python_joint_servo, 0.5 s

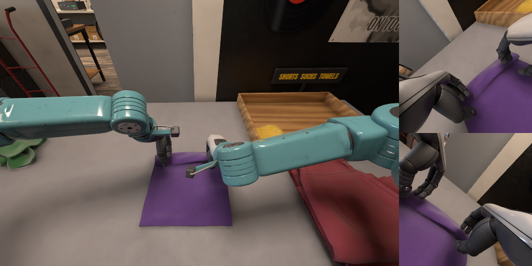R joints 98 25 -102 123 32 -86 107, 499 -36 877, 19 9 -98, 98 0 19, 27, tips 15 25 124, 21 68 125, 4 68 125. L joints 103 38 -96 114 68 -75 83, 495 106 886, -25 -10 -96, -97 0 25, 27, tips 15 -26 124, 21 -68 125, 4 -68 125. Torso joints 224. Base. Head 0 43. Camera 186 0 1283, 73 0 -68, 0 -100 0
right.servo_j([1.715, 0.442, -1.786, 2.151, 0.554, -1.500, 1.861])
right.gripper.move(0.027)
right.move_thumb(0.015, 0.025, 0.124)
right.move_index(0.021, 0.068, 0.125)
right.move_middle(0.004, 0.068, 0.125)
left.servo_j([1.801, 0.658, -1.680, 1.986, 1.183, -1.317, 1.441])
left.gripper.move(0.027)
left.move_thumb(0.015, -0.026, 0.124)
left.move_index(0.021, -0.068, 0.125)
left.move_middle(0.004, -0.068, 0.125)
torso.move(0.224)
base.move(0.000, 0.000, 0.000)
head.move(0.000, 0.749)

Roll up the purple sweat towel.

right.servo_j([1.661, 0.415, -1.870, 2.093, 0.274, -1.505, 1.916])
right.gripper.move(0.028)
right.move_thumb(0.016, 0.025, 0.124)
right.move_middle(0.004, 0.067, 0.125)
left.servo_j([1.817, 0.614, -1.689, 1.822, 1.226, -1.265, 1.326])
left.move_thumb(0.015, -0.025, 0.124)
left.move_index(0.021, -0.067, 0.125)
left.move_middle(0.004, -0.068, 0.126)
torso.move(0.222)
